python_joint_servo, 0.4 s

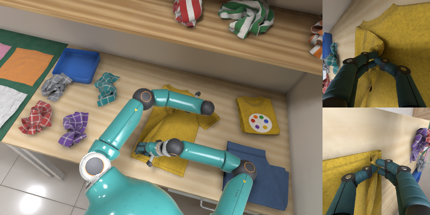R joints 108 31 -69 121 77 -57 10, 300 183 813, -16 64 -75, -16 74 66, 0, tips 0 -5 142, 12 7 144, -12 8 144. L joints 129 35 -100 71 -106 104 -24, 642 163 814, 23 67 -71, 16 -74 -65, 0, tips 0 4 142, 12 -5 144, -12 -6 145. Torso joints 313. Base. Camera -13 -64 1842, 48 24 -84, 53 -85 6
right.servo_j([1.885, 0.545, -1.203, 2.106, 1.338, -0.999, 0.173])
right.gripper.move(0.000)
right.move_thumb(0.000, -0.005, 0.142)
right.move_index(0.012, 0.007, 0.144)
right.move_middle(-0.012, 0.008, 0.144)
left.servo_j([2.248, 0.607, -1.739, 1.245, -1.857, 1.808, -0.421])
left.gripper.move(0.000)
left.move_thumb(0.000, 0.004, 0.142)
left.move_index(0.012, -0.005, 0.144)
left.move_middle(-0.012, -0.006, 0.145)
torso.move(0.313)
base.move(0.000, 0.000, 0.000)

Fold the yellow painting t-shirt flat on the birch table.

right.servo_j([1.914, 0.538, -1.204, 2.101, 1.357, -1.033, 0.184])
right.move_thumb(0.000, -0.002, 0.141)
right.move_index(0.012, 0.004, 0.143)
right.move_middle(-0.012, 0.005, 0.143)
left.servo_j([2.251, 0.609, -1.726, 1.245, -1.850, 1.802, -0.418])
left.gripper.move(0.007)
left.move_thumb(0.000, 0.014, 0.145)
left.move_index(0.012, -0.013, 0.146)
left.move_middle(-0.012, -0.013, 0.147)
